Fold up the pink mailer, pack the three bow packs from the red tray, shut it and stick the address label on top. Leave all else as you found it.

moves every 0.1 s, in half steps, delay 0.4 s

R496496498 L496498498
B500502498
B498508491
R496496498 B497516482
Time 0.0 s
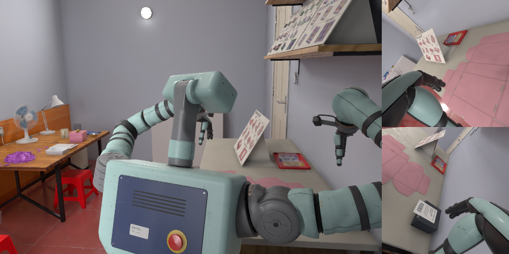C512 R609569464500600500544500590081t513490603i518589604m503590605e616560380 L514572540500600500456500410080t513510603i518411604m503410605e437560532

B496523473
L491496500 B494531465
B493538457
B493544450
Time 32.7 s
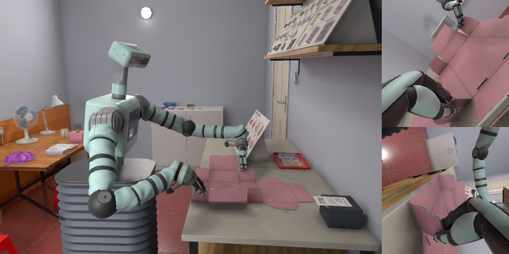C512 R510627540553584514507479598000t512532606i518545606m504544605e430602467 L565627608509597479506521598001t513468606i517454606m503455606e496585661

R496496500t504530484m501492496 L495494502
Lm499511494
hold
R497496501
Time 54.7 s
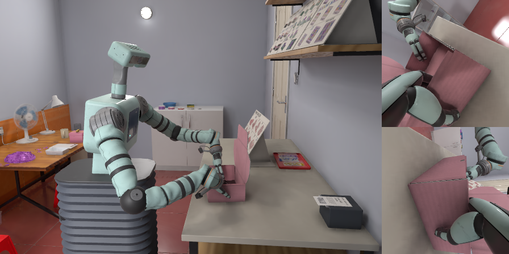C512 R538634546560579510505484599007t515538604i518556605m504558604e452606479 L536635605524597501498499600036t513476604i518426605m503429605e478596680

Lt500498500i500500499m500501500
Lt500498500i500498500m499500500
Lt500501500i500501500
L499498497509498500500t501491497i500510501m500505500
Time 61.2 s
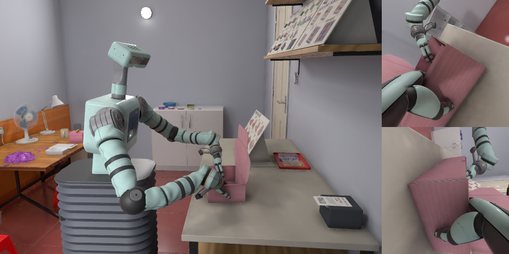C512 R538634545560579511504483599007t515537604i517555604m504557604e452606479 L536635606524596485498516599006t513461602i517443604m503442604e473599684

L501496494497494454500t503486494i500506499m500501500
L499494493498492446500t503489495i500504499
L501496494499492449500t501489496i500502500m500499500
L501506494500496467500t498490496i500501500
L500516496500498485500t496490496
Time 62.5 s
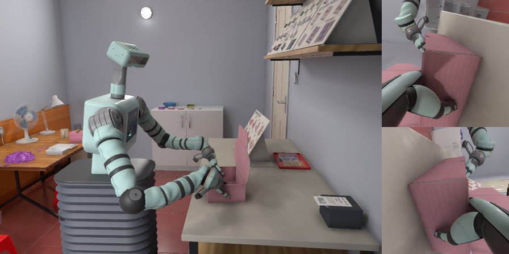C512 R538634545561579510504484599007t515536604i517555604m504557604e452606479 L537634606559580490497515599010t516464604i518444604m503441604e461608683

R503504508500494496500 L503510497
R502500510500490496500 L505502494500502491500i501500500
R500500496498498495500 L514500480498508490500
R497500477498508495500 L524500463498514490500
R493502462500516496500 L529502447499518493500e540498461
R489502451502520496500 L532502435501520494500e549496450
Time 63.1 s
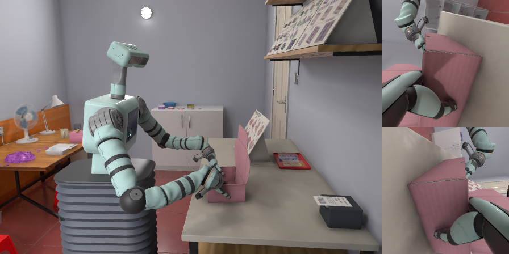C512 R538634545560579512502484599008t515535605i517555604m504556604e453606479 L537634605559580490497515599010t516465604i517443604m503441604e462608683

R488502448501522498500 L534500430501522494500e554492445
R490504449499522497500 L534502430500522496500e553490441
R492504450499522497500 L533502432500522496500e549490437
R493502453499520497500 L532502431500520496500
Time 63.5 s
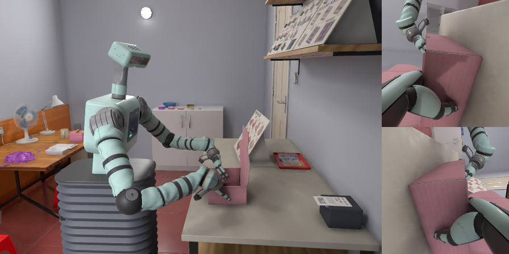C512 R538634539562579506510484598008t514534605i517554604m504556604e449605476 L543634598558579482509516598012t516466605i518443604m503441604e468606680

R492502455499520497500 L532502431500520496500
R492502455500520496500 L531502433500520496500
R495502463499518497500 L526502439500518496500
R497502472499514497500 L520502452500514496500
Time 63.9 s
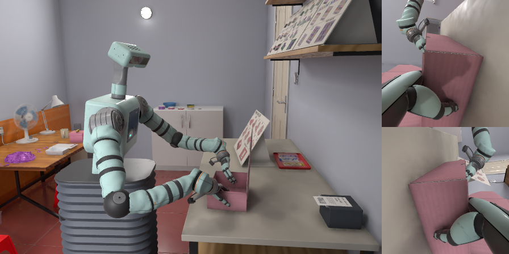C512 R535634526562579496526484595008t515534605i517554604m504556604e441605472 L551634584555579472525516595012t517466605i518443604m503441604e480603668

R498502486499508497500 L509502471
R499502497
L497502492
hold
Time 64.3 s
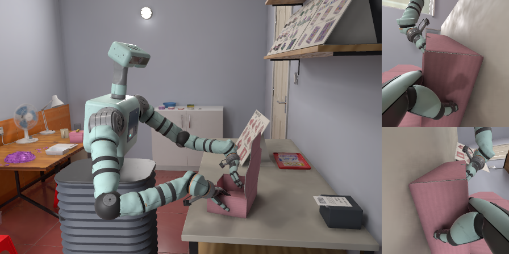C512 R534634517560579487539485591008t515534605i517554604m504556604e434606471 L557634571550579465539516591012t517466605i518443604m503441604e489599653

hold
hold
hold
hold
hold
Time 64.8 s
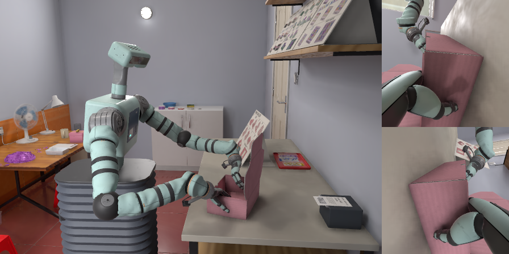C512 R534634515560579486541485590008t515534605i517554604m504556604e433606471 L558634569550579464540516590012t516466605i518443604m503441604e491597649

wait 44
R504498506t499509497i500501500m500502500e502510510 L499500497t497491497
R508494506t498494500i500508501m500508501e506508511 L500496496t497502499i500497500m500498500
Rt498477500i501516501m500515501 L500494496t496514500i500494501m500496501
R502494505t499473500i501517501m500515501 Lt497518500i500494501
Rt500477499 L496496498t498517500i500496501
R497488503502500501500t500488499 L496488500500500500500t499509500
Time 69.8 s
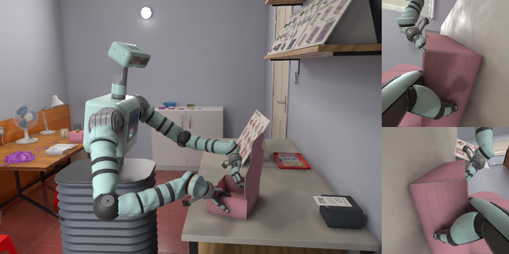C512 R534633515560579486541484590013t514532605i517556605m504558604e433607472 L559633569550579464540516590013t516467605i518442604m503440604e491597649

R497458503507498514500 L495460502508502512500t500503500
R493428501511496529500 L493432506515504525500
R482410492514498537500 L498414519516504532500
R471402482517504539500 L501408536514500533500
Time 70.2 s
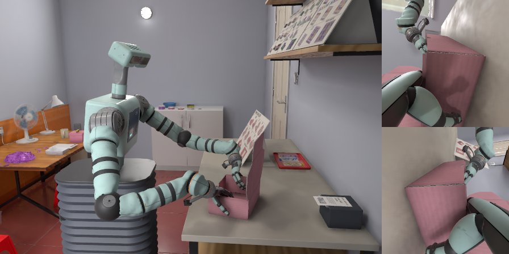C512 R535633516561578486541484590053t513507605i518573606m504573605e434607472 L559633568550578464540516590035t513484605i518436606m503437605e491597648

R458408472517514539500 L502414549511494529500i500501500
R447422462516522538500 L500430562504486524500
R434442452513530534500e462424458 L495460573496472514500
R426460446507538532500e441426462 L487488580489460504500
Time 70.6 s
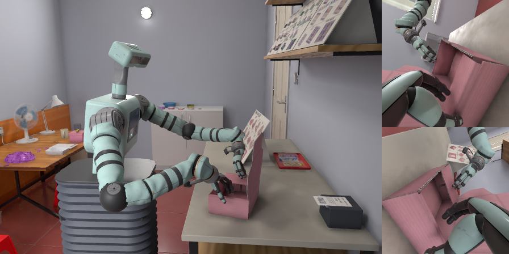C512 R532618515543590494544485589056t513505605i518573606m504573605e440596464 L558618571534590472539514591037t513486605i518435606m503437605e497587649

R422468444506542531500e434418467 L486498584487454500500
R428470447506540529500 L486502584487452500500
R455482468504524520500 L485504581487452500500
R484492491 L486504579486454498500
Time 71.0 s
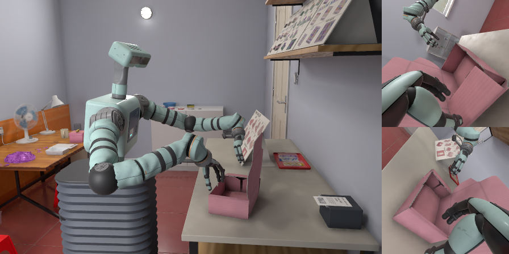C512 R519603505517599499563490577056t513505605i518573606m504573605e437577453 L558607585526594477522518596036t513485605i518436606m503437605e499579659

L487504580486454498500
L488504583487452500500
L485502581487452500500
L484502578486454498500
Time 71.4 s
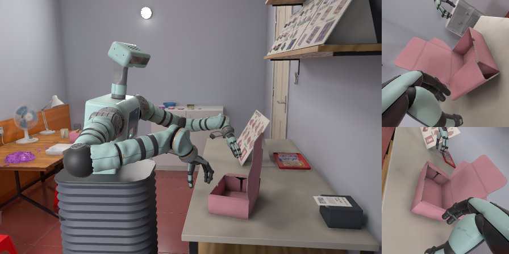C512 R506599497501600501580499560056t513505605i518573606m504573605e424562448 L555608603534592479486527595036t513485605i518436606m503437605e487584681

R496498500 L486502579486454496500
L488504578487452499500
L488504578487452499500
L486504579487452499500
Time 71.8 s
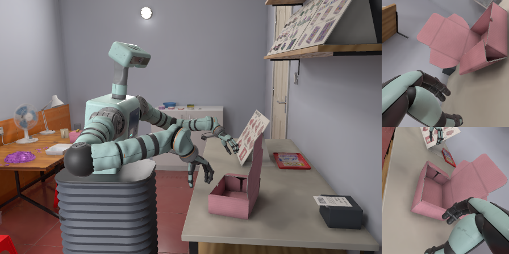C512 R506599497500600501580500560056t513505605i518573606m504573605e424561448 L552609624543589483450539577036t513485605i518436606m503437605e468588697

L480504581487452500500
L471502583487450500500
L457500584486452502500e428548480
L446500585482452505500e425540481
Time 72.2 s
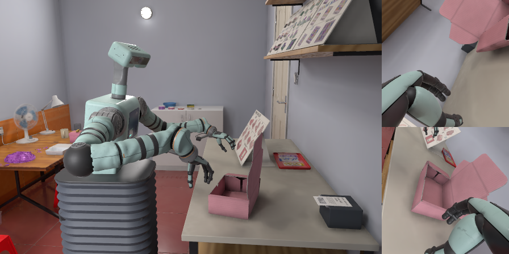C512 R506599497500600501580500560056t513505605i518573606m504573605e424561448 L550610639548587490429545554036t513485605i518436606m503437605e457594700

L438500586481452507500e423530485
L434500586481454507500
L433500588481454507500
L431500589483452508500
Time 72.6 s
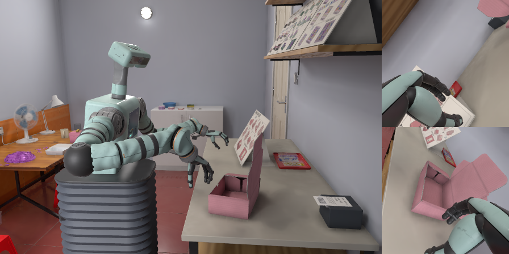C512 R506599497500600501580500560056t513505605i518573606m504573605e424561448 L541610660549587497414549515036t513485605i518436606m503437605e437605698

L431500587483452508500
L431500587481454507500
L433500588481454507500
L431500587481452509500
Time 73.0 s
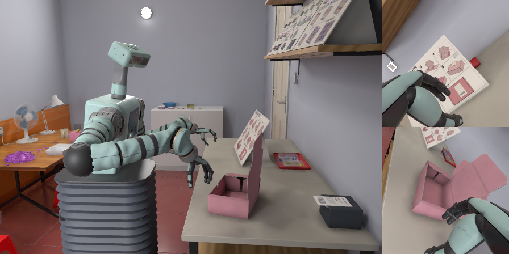C512 R506599497500600500580500560056t513505605i518573606m504573605e424561448 L528610677546589500412545482036t513485605i518436606m503437605e424607696

L431502587481452509500
L431502587481454507500
L431500587481454507500
L436500583481456507500
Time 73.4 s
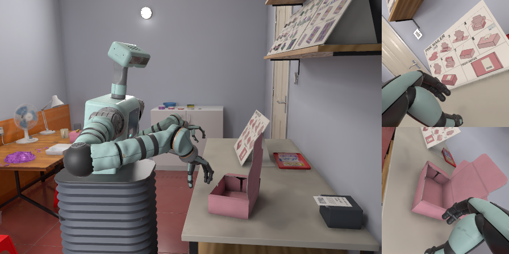C512 R506599497500600500580500560056t513505605i518573606m504573605e424561448 L513609697541591502423536447036t513485605i518436606m503437605e411609692

L461500551489474506500
L486502516
L497502501499498502500
hold
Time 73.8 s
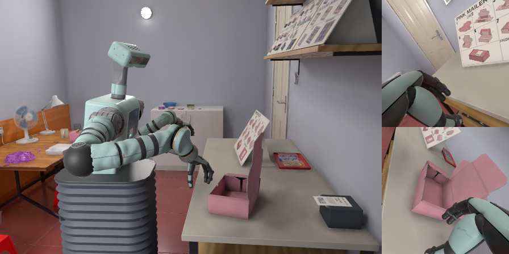C512 R506599497500600500580500560056t513505605i518573606m504573605e424561448 L498609716536593502446523419036t513485605i518436606m503437605e404609690

B500500499
B500502493
L497498501 B499506481
B499510467
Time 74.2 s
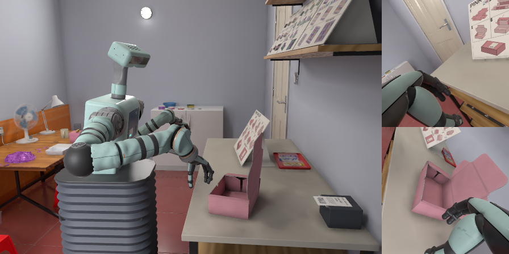C512 R506599497500600500580500560056t513505605i518573606m504573605e424561448 L495610720535594502452519414036t513485605i518436606m503437605e403608690

B499513455
B498516445
B498518436
B499520431
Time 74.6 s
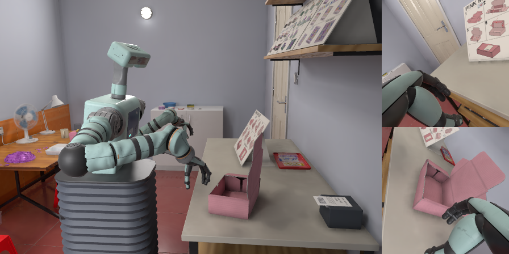C512 R502599494500600501582500557056t513505605i518573606m504573605e420561449 L500609718534594500449519416036t513485605i518436606m503437605e406608691

B499521429
B498521428
B498520431
B498518437
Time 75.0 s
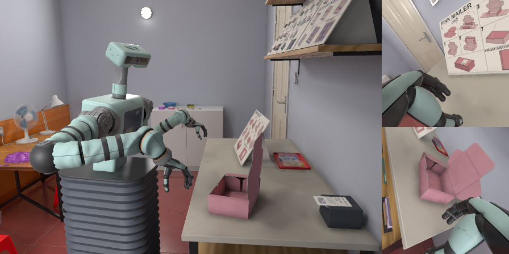C512 R482599486500600501592500539056t513505605i518573606m504573605e390561459 L526609705534594493433519429036t513485605i518436606m503437605e430608698

B498516445
B499513456
B499509468
B499505482
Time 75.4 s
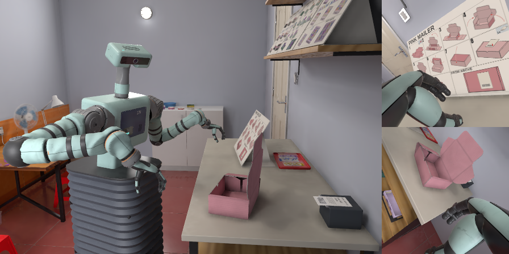C512 R460599482500600500598500518056t513505605i518573606m504573605e365561475 L549610687531594486419519444036t513485605i518436606m503437605e454608700

hold
hold
hold
hold
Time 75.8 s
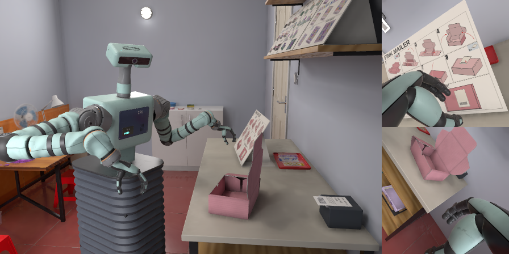C512 R449599482500600500600500509056t513505605i518573606m504573605e355561483 L559610677530594483414519453036t513485605i518436606m503437605e464608699

hold
R545500521496484494500t500501500i500499500m500498500e546526481 L501500474502520492500t500501500m500499500
R594506541493466490500t500507500i500494500m500493500e590556467 L502502444502542486500t500504500i500496500m500495500
R611508546492460488500t500512500i500489500m500488500e610568471 L504504434503548484500
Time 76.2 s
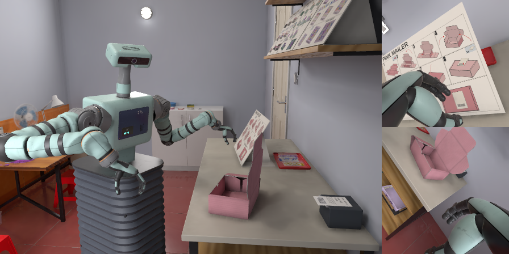C512 R449599481500600500600500508056t513505605i518573606m504573605e353561484 L559610676530594483414519453036t513485605i518436606m503437605e465608699

R611508546493460486500t500511500i500489500e616566483 L504504434502548481500
R610506548493460486500t500503500i500495500e618562492 L503504435502548481500
R610504548491460485500t500503500i500497500e619554504 L502504437502550481500
R608506547491460485500i500497499 L503502435501550483500
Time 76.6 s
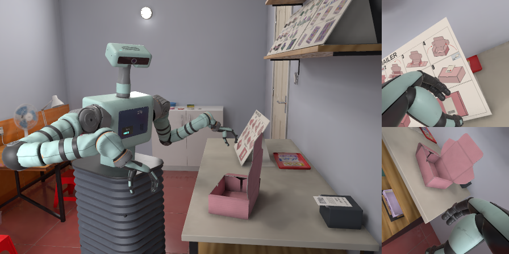C512 R462600486505600498597496524049t513508605i518570606m504569605e363567480 L559610668532592479408526472040t513487605i518434606m503434605e463608699

R608506547491460485500t500508499i499493499m500497499 L503502435501548483500
R608508547491460485500t500501500i500499500m500499500 L504504434501550483500
R609508546491460485500t500501500i500502500 L502504433502550481500
R609508546493460486500t500498500m500501500 L502502433502550481500
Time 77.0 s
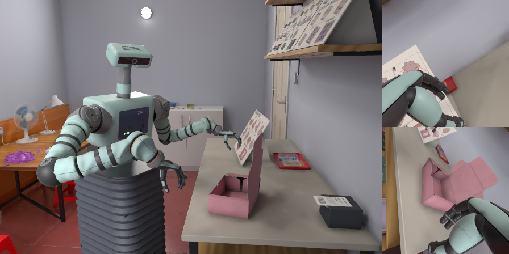C512 R487603496515599495584490553033t513515605i518562606m504561605e389580478 L561611653535588469408539507044t513489605i518432606m503432605e462607701

R606510547491462485500t500499500 L504502434501550483500
R591522542490468482500 L504502434501548483500e575448514
R570538534488476479500 L505502436501548483500e571472495
R547556528488484474500 L503500435503548484500
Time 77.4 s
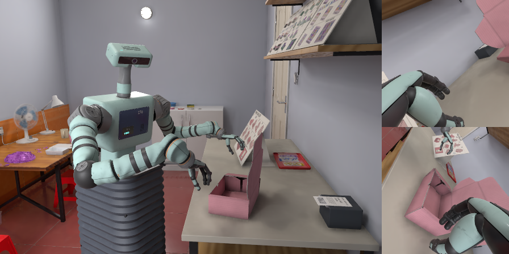C512 R512605506526596496563486577029t513519605i518560605m504560605e415585484 L562613638533585458423549540044t513489605i518432606m503432605e469601706

R528570520487492472500 L502498433504548482500
R517570512488498473500 L503500431502548481500
R509564504492502474500 L503500431501550483500
R504560500493502477500 L505500432503548484500
